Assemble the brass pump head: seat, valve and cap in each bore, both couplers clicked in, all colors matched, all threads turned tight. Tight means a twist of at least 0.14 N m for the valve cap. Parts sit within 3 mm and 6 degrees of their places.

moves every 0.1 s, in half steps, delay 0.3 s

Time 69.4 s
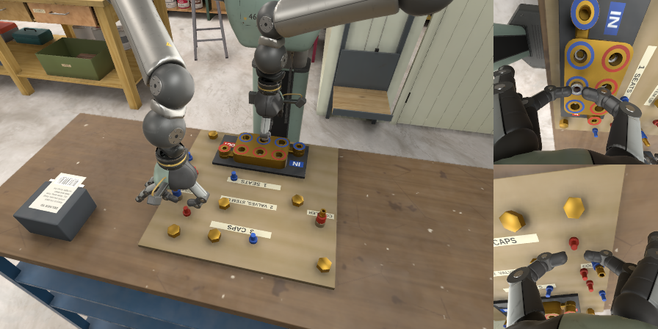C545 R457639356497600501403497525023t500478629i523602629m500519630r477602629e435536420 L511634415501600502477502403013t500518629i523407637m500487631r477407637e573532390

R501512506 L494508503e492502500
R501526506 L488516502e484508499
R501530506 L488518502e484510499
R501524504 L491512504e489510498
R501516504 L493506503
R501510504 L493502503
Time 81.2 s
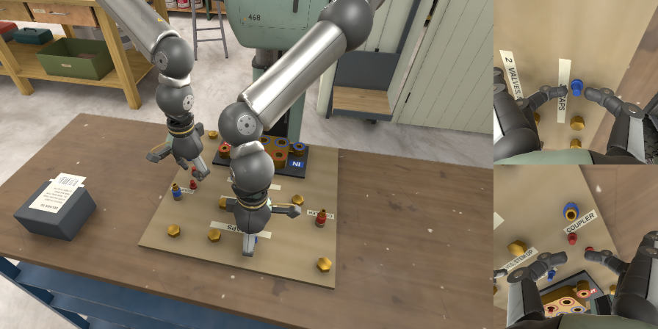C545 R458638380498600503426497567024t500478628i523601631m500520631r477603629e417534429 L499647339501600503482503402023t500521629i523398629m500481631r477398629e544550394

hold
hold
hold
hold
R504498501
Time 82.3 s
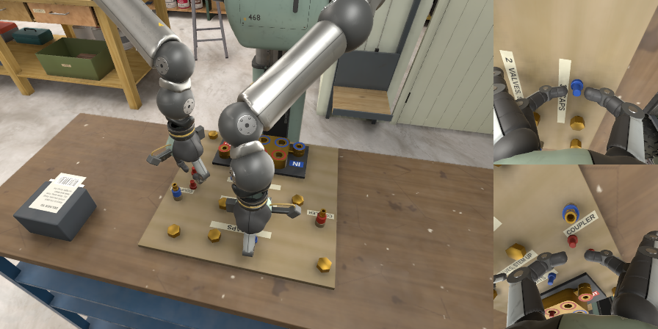C545 R458639380498600503426496567024t500478628i523601631m500520631r477603629e418535429 L499647339501600503482503402023t500521629i523398629m500481631r477398629e544550394

R504524499 Lt500496500m500505500
R502516502 Lt500497500m500505500
R500508502 Lt500497500m500505500
R500504502 Lt500496500m500505500
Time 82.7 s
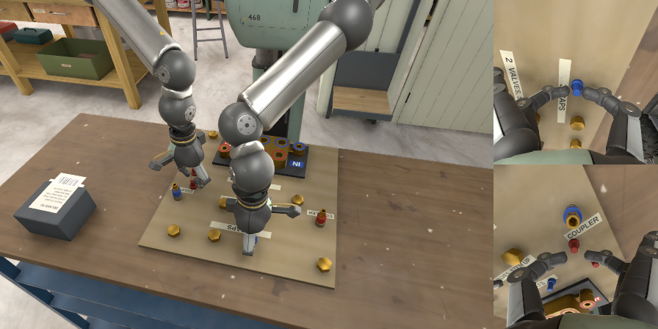C545 R459644379498600503426496567024t500478628i523601631m500520631r477603629e419539427 L499647339501600503482503402015t500517629i523398629m500485631r477398629e544550394

Lt500500499m500502499
Lt500498498i500503502m500504497r500502502
L503496506t500497497i500506505m500507495r500505505
L503478507t500496497i500506505r500506505
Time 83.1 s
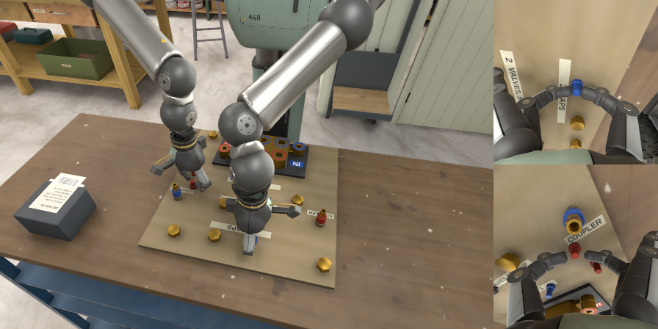C545 R459646379498600503426496567024t500478628i523601631m500520631r477603629e419539427 L499647339501600503482503402009t500515630i523398629m500489632r477398629e544550394

L504458511500498500500t500495497i500506505m500508496r500506505
L508440531500496500500i500506505r500506505
L513430555500494500500i500507505r500507505
L516434574500492500500i500507504
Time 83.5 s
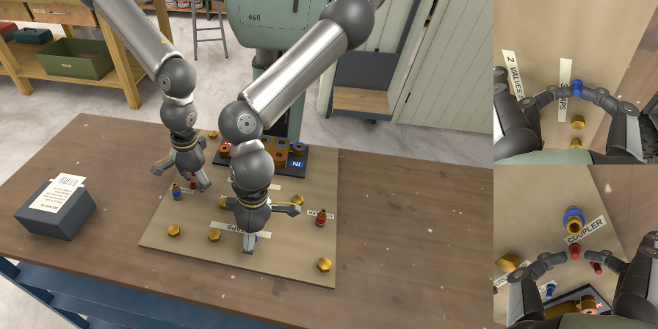C545 R459647379498600503426496567024t500478628i523601631m500520631r477603629e419539427 L499644339501600503482503402007t500515629i523403634m500490630r477403634e545546393

L517448586502492500500i500507504r500506504
L516458595502490500500i500507504r500506504
L517468599502490500500i500507504r500506503
L517476601502490500500i500507504r500504502e545470503
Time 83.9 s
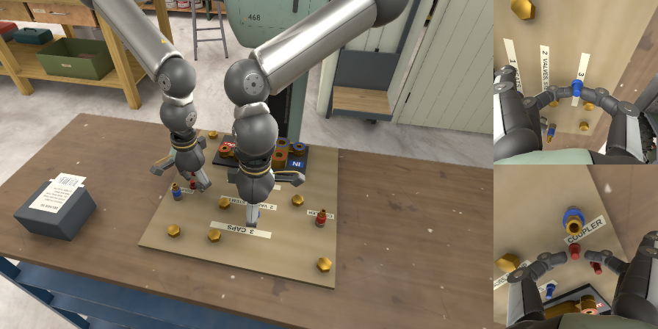C545 R459646379498600503426496567024t500478628i523601631m500520631r477603629e419539427 L501631351500600503487503401007t500514628i523411639m500490630r477410639e561534391

L516482603502490500500i500507503r500502501e536462509
L516486605502490500500r500504502e532476506
L518492604502490500500e529490503
L518496602502488500500
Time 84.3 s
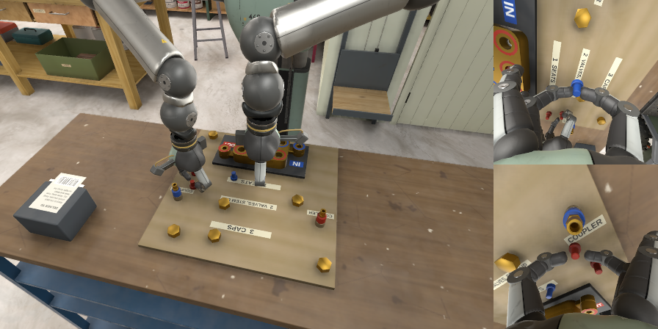C545 R459646379498600503426496567024t500478628i523601631m500520631r477603629e419539427 L505625372500600503495503400007t500514628i523419643m500490630r477416642e573526392

L515500601502488500500
L516504603502490500500r500502501
L515512599502490500500
L510522586502490500500
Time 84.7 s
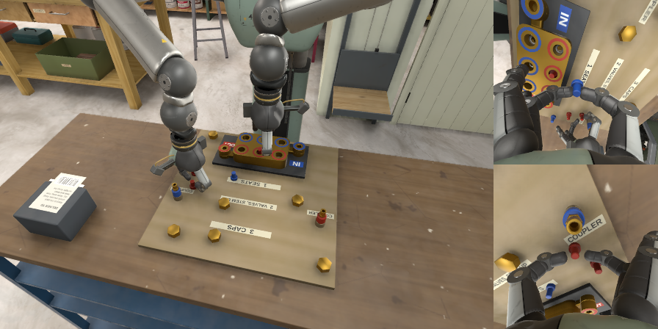C545 R459646379498600503426496567024t500478628i523601631m500520631r477603629e419539427 L509623394500600503503503400007t500514628i523423645m500490630r477419644e578525392

L505530566502492500500e482518493
L499534537
L494532513
L496518503
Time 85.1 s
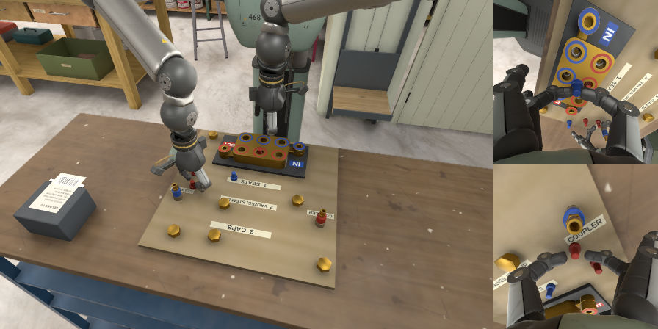C545 R459646379498600503426496567024t500478628i523601631m500520631r477603629e419540427 L512627414500600503511503401007t500514628i523423645m500490630r477421645e576528391

L498504500
hold
hold
hold
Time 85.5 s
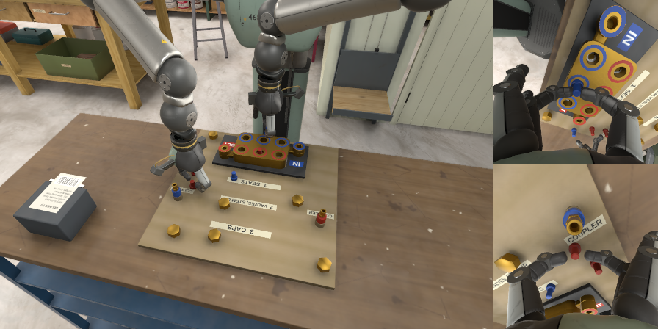C545 R459647379498600503426496567024t500478628i523601631m500520631r477603629e419540427 L511632417500600504512504401007t500514628i523423645m500490630r477421645e574531390

hold
hold
hold
L500500500
hold
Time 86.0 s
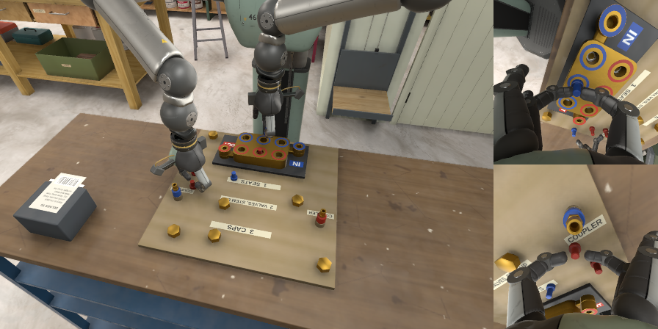C545 R459646379498600503426496567024t500478628i523601631m500520631r477603629e419540427 L511632416500600504512504401007t500514628i523423645m500490630r477421645e574531390

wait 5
L498506500
L494512499
L492514500
L492512502
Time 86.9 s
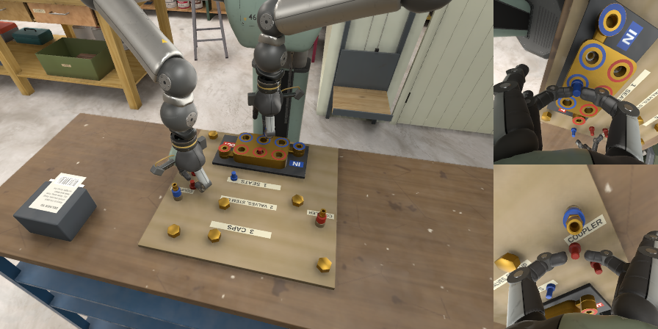C545 R459646379498600503426496567024t500478628i523601631m500520631r477603629e419540427 L510633416500600504512504401007t500514628i523423645m500490630r477421645e573532390

L494510501
L496508501
L498510502
L502512502
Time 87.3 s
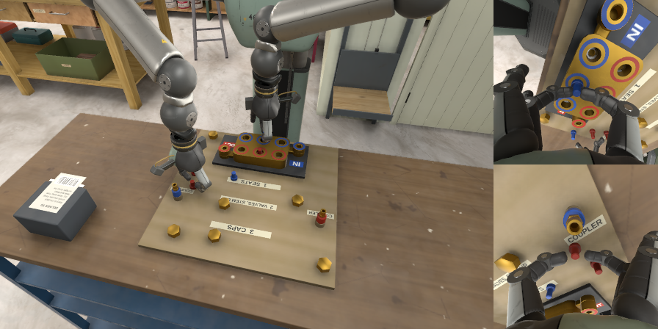C545 R459646379498600503426496567024t500478628i523601631m500520631r477603629e419540427 L508636416500600504512504401007t500514628i523423645m500490630r477421645e571534390

L502512502
L502508502
L502504502
hold
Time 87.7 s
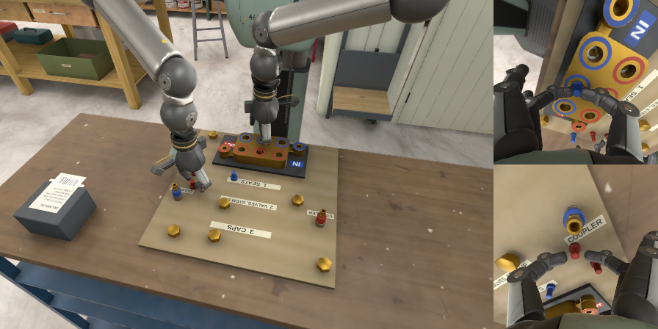C545 R459646379498600503426496567024t500478628i523601631m500520631r477603629e419540427 L508639416500600504512504401007t500514628i523423645m500490630r477421645e571536389

hold
hold
hold
Rt500503500i500502498m500497500 Lt500498499m500504498
Rt500505500m500495500 Lt500501500m500501500
